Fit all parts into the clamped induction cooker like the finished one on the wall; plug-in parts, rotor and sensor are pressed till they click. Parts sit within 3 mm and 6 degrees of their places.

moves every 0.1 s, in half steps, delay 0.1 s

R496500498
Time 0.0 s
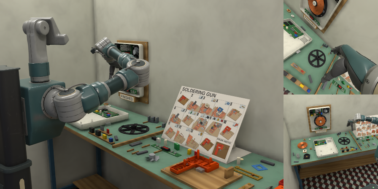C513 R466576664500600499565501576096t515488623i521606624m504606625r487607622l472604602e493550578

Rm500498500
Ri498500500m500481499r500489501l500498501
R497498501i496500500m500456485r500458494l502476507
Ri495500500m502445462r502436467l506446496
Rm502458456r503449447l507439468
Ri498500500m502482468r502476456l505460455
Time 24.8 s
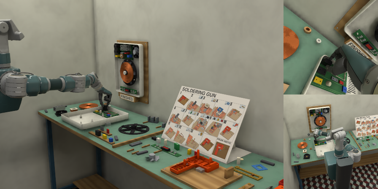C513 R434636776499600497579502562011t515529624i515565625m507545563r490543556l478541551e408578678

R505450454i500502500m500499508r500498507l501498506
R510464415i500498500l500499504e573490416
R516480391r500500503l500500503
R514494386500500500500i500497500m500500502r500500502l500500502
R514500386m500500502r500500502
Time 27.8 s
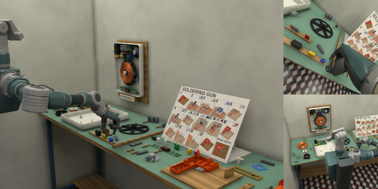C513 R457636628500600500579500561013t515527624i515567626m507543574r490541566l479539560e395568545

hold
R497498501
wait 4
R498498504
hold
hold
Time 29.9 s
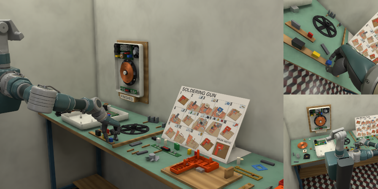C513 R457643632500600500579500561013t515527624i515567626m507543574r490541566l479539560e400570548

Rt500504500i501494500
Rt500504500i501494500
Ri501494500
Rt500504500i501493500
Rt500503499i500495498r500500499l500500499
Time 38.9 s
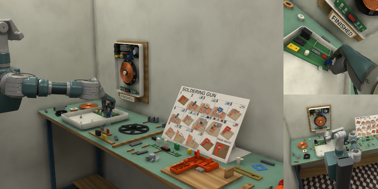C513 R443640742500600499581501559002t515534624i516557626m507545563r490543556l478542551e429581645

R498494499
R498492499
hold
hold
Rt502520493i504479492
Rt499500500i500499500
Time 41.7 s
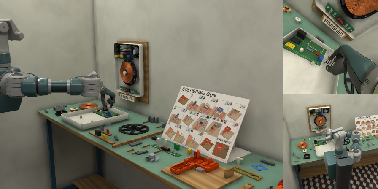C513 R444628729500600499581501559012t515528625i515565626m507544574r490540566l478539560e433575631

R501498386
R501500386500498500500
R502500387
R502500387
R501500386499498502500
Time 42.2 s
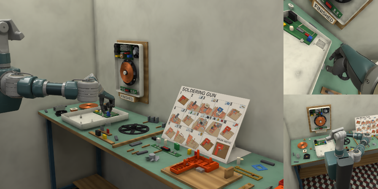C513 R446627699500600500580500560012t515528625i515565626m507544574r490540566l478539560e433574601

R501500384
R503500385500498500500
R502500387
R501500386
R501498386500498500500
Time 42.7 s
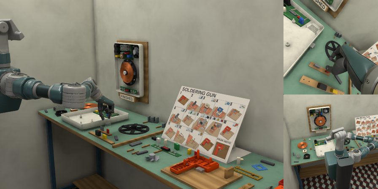C513 R447627669500600500579500561012t515528625i515565626m507544574r490540566l478539560e421573571

R502500387
R502504389
R500518402
R500532421498498499500
R501538454
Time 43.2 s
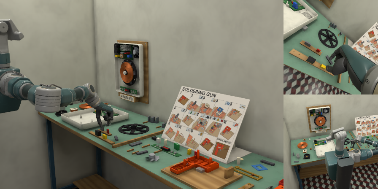C513 R448631642500600500578500562012t515528625i515565626m507544574r490540566l478539560e402569549

R500534485
R498522499
hold
hold
R497498501
hold
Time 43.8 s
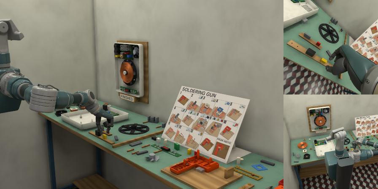C513 R448636640500600500578500562012t515528625i515565626m507544574r490540566l478539560e401569548

hold
R497480501
R496462500
R484452491
R474456484500502500500e470500478
R471470481e469502477
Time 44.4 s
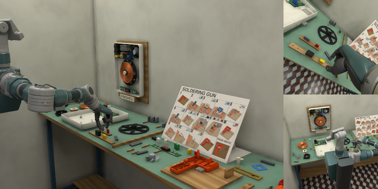C513 R446627638500600500579500562012t515528625i515565626m507544574r490540566l478539560e397569546

R476486485
R486494492
hold
hold
hold
B503499500
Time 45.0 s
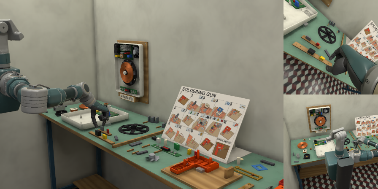C513 R443626636500600500579500562012t515528625i515565626m507544574r490540566l478539560e394569544

B512499500
B520500500
B521501500
B512501500
hold
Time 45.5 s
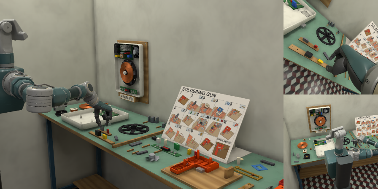C513 R449626641500600500579500562012t515528625i515565626m507544574r490540566l478539560e400569548

hold
hold
hold
hold
hold
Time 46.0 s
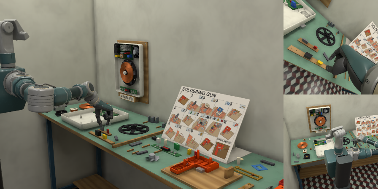C513 R448626640500600500579500562012t515528625i515565626m507544574r490540566l478539560e399569548

hold
hold
R497522501
R497544501
R497550503
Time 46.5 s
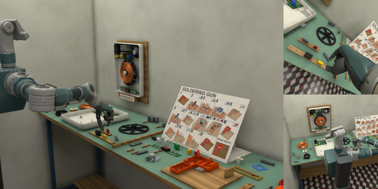C513 R448630640500600500579500562012t515528625i515565626m507544574r490540566l478539560e400569548

R498538504
R497522501
hold
hold
hold
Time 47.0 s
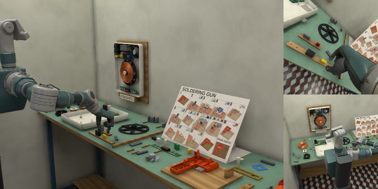C513 R448636640500600500579500562012t515528625i515565626m507544574r490540566l478539560e401569549

hold
R495508511
R492518518
R493528516
R496528509
R497524503
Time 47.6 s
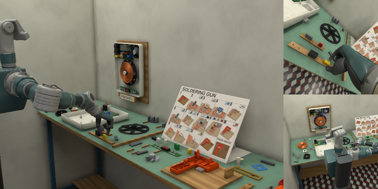C513 R448641643500600500579500562012t515528625i515565626m507544574r490540566l478539560e405570552

R497514501
R497506501
hold
R497500501
hold
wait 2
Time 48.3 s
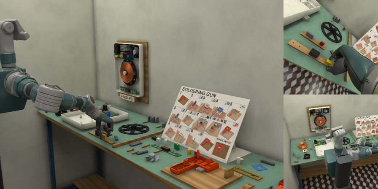C513 R448643643500600500579500562012t515528625i515565626m507544574r490540566l478539560e405570552

Rt500506500i500494500
hold
Rt500506500i501494500
Rt500506500i501494500
Rt500506500i501494500
Rt500502499i500497499
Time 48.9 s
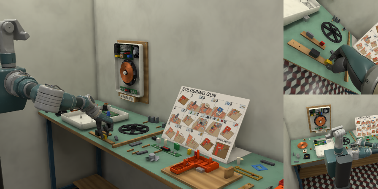C513 R448643643500600500579500562001t515535625i516559627m507544574r490540566l478539560e405570552

Rt501507497i501493497m500500499r500500499l501500499
Rt501512495i502488495m500500497r500500497l501500497
Rt501514495i502487495
Rm500500497r500500497
Rm500500497r500500497l501500498
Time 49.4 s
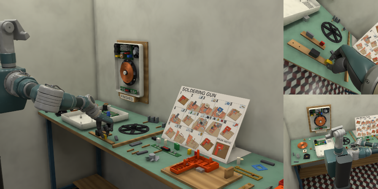C513 R448643643500600500579500562000t515536624i516558625m507544571r490540563l479539557e405570552

Rm500500497r500500497l501500498
Rm500500497r500500497l500500498
Rm500500497r500500497l500500498
hold
R497500501m500500497r500501497l500501498
R497496501
R497486501i502487495m500500497l500501498
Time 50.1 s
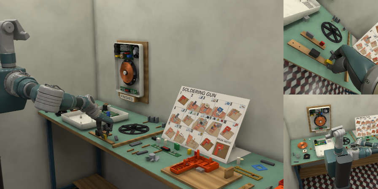C513 R448643643500600500579500562000t515536624i516558625m507544565r490541558l479540553e405570552

R498468499
R496446500m500501498r499501499l500501499
R494430513
R490422537
R485436568t502513496r500502499
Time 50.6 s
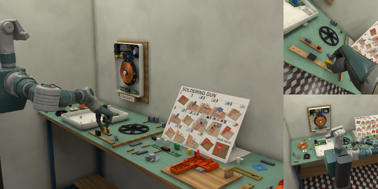C513 R447629646500600500579500561001t515536624i516557625m507545563r490542556l478541551e405569552

R480462589
R478484602
R476494608e585510589
R476498608e578506599
R476498608e571504602
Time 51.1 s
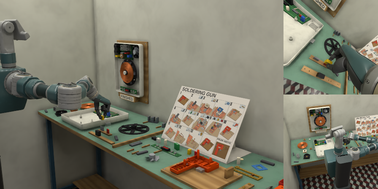C513 R442624672500600499579500562001t515536624i516557625m507545563r490543556l478541551e426572574

R475500605e560508606
R475500605e550506612
R475498605
R477498606
R477498606
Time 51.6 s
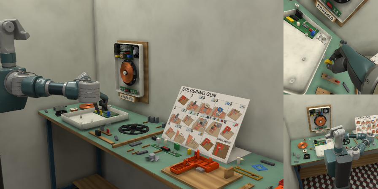C513 R436624700500600499579500562001t515536624i516557625m507545563r490543556l478541551e439573604

R477500606
R477500606
R477498606
R475498605
R475498605
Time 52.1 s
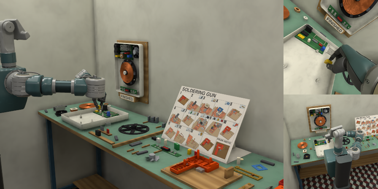C513 R430624727500600499579500562001t515536624i516557625m507545563r490543556l478541551e439575634

R477498606
R477498606
R478500604
R478502604
R479512596
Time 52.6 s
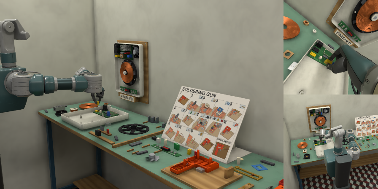C513 R424624755500600499579500562001t515536624i516557625m507545563r490543556l478541551e430574660

R482528580
R488538552
R494536524
R498526504
hold
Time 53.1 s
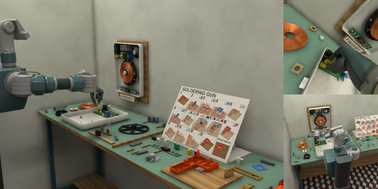C513 R422632767501600499579500562001t515536624i516557625m507545563r490543556l478541551e423578671

hold
hold
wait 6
R495510498501502498500
R494520495500502496500
R495522496500502496500
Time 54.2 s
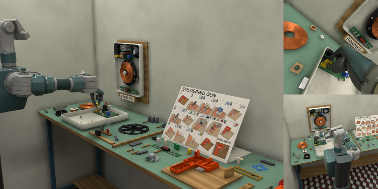C513 R421634767501600500579499561001t515536624i516557625m507545563r490543556l478541551e424579671

R497516497
R498510499
hold
hold
hold
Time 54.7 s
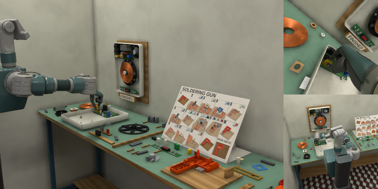C513 R421637766503600500580498561001t515536624i516557625m507545563r490543556l478541551e423580671

R496502498
R496504498
R498506499
R498506499
hold
hold
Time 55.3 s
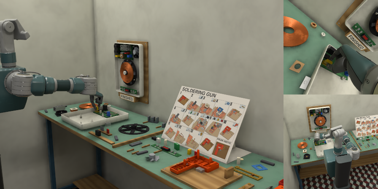C513 R421638766503600500580498561001t515536624i516557625m507545563r490543556l478541551e423581671

hold
R498508499t503520492i504480491m500500501r500500501
R498512499t504529487i505472486
R497516497t504530486i505471485
R496518498i504471485m500500499r500500499
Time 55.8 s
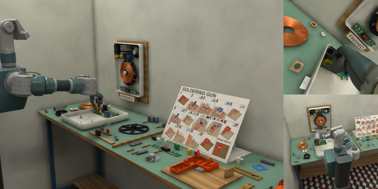C513 R421638766503600500580497560000t516537624i517557625m507545564r490543557l478541551e423581671

R496518498
hold
hold
R497522497
R497528497
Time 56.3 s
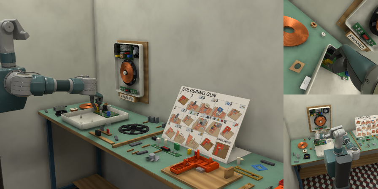C513 R421639766503600501580497560000t515537624i516557625m507545563r490543556l478541551e423582671

R497532497
R495534498
R491534500
R489528504
R492524503
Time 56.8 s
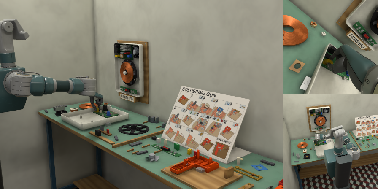C513 R421640766504600501580497560000t514537623i516557625m507545563r490543556l478541551e423582671

R495518502
R499508497
R499502497
R499502497
hold
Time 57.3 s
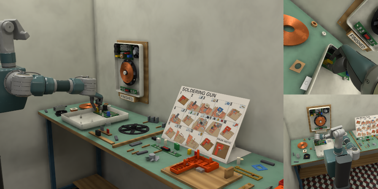C513 R421640766503600500580498560000t514537624i516557625m507545563r490543556l478541551e423582671

hold
R498500499
hold
R498496499
R498494499
R498494499
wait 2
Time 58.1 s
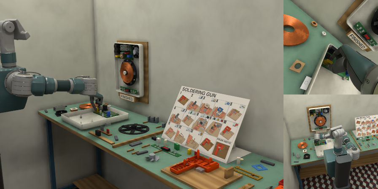C513 R421640766503600500580498561000t515536624i516557625m507545563r490543556l478541551e423581671

Rt501515495i502485494
R498494499t499500500i500499500
Rt500499500i500501500
Rt500499500i500502500
Rt500499499i500502499
Rt500498499i500502499
Rt500496500i499504500m500499504r500499504l500500502
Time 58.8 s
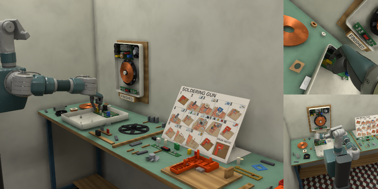C513 R421639766503600500580498560004t514534624i516560625m507545563r490543556l478541551e423581671

Rl500499503
Rm500499508r500498507l501498506
Rm499500505
Rm499500504r500501503l500500503
R496498498m500500502r500500502l500500502
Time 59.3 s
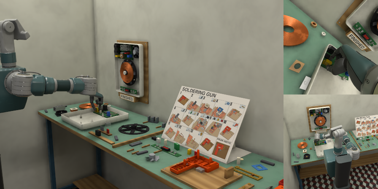C513 R422639766503600500580498560009t514530624i515564625m506544570r490541563l479539557e423581671

Rm500500502r500500502l500500502
Rm500500502
Rm500500502r500499501
Rm500500502r500499501
hold
R497486501t501494500i500506500
R497464501t501488500i500511500
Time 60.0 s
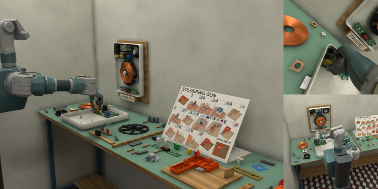C513 R421639766503600500580498560009t514530624i515564625m506544574r490540566l479539559e423581671

R484448502500496500500t501484500i500516500
R461448500500486500500t500482500i500518500
R438462501500476500500t500482500i500518500
R429480501500472500500t500482500i500518500
R427492502499472502500t500486500i500513500
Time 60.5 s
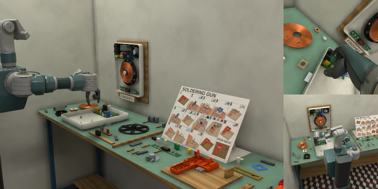C513 R413628766503600500572498569046t515506624i515589626m506544574r490540566l479539559e424575671

R425498501499470502500t500492500e494508508
R424500503499470502500e494508508
R424500503499470502500e490510513
R425498501500470500500e490504513
R425500501500470500500
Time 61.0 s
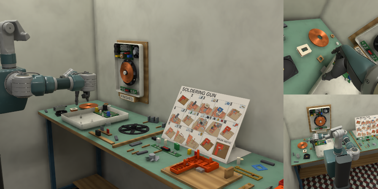C513 R394627767502600500551499586062t515495624i515599626m506544574r490540566l479539559e422576673

R425502501499472502500
R425500501499472502500
R425500501499470502500
R425502501500470500500
R431514502500472500500
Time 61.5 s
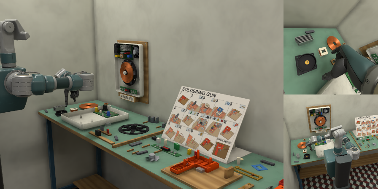C513 R374627767501600500526500596062t515495624i515599626m506544574r490540566l479539559e418576677

R438530501499476502500
R456540500499484502500
R478542501
R496530500
hold
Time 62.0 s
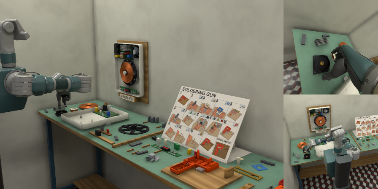C513 R363636767500600500512500599062t515495624i515599626m506544574r490540566l479539559e415581680

hold
hold
R498500499
R498500499
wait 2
R491512500e494530499
R486524502e487552501
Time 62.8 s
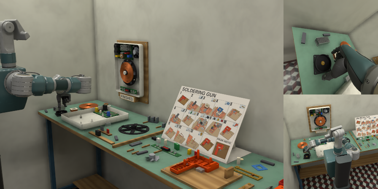C513 R363637767500600500512500599062t515495624i515599626m506544574r490540566l479539559e415583680

R485534504e487546501
R490532502
R494526499
R498516499
R498508499
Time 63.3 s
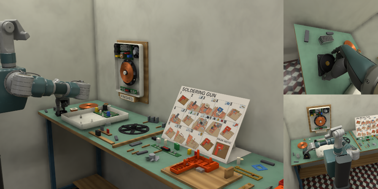C513 R361644768500600500512500599062t515495624i515599626m506544574r490540566l479539559e412590680

hold
R498500499
hold
Rt500503500i500498500
Rt500505500i500496500
Ri500496500
Rt500504500i500497500
Rt500504500i500496500
Rt500504500
Rt500504500i500497500
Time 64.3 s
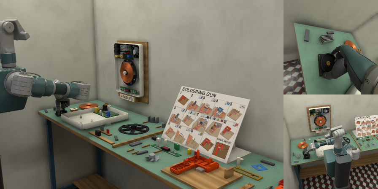C513 R361645768500600500512500599050t515502625i515592626m506544574r490540566l479539559e412591680

Rt500504500i500497500
Rt500503500i500498500
Rt500509500i500491500m500500498r500500498l500500499
Rt500516500i501484500m500500497r500500497l501500497
Rt500517500i501483500m500500497
Rt501519499i501481500m500500497r500500497
Rm500500497r500500497l500500498
R498500499m500500497l500500498
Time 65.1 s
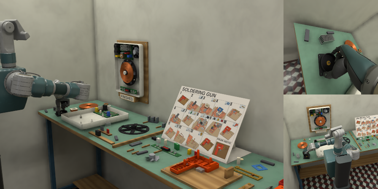C513 R361645768500600500512500599047t515505625i515590626m506544569r490540562l479540556e412591680

Rm500500497r500500497l500500498
Rm500500497l500501498
Rm500500497r500501497l500501498
R498498499
R498486499m500501497l500501498
R499466497r499501499
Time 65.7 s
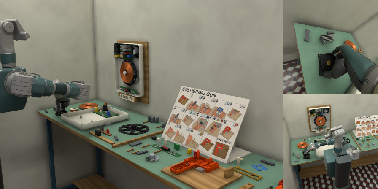C513 R361645768500600500512500599047t515505624i515590626m506544565r491541558l479541552e412590680

R502436496500502500500
R511414494500506500500
R540420485500516500500r500501499
R568440476500526500500e534476469
R587468467500534500500
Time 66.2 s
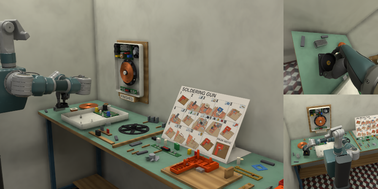C513 R366628766500600500520500598047t515505624i515590626m506545563r490542557l478541551e418581678

R593488465500538500500
R595496464500538500500
R594498466500538500500
R594500466498538499500
R594500466498538499500
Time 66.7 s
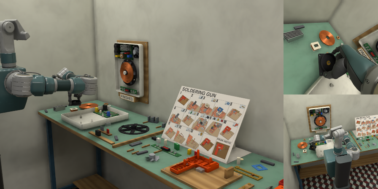C513 R391625757500600500551500586047t515505624i515590626m506545563r490542556l478541551e427580666

R594500466500538500500
R594500466500538500500
R593500465498538499500e516506464
R593498465499538497500
R593500465501538498500
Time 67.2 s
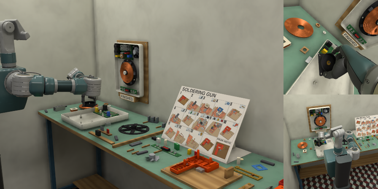C513 R417625748499600500577501563047t515505624i515590626m506545563r490542556l478541551e432580655

R594498466500538500500
R594498467500538500500
R594498467498540499500
R594500466498538499500
R592502467498538499500
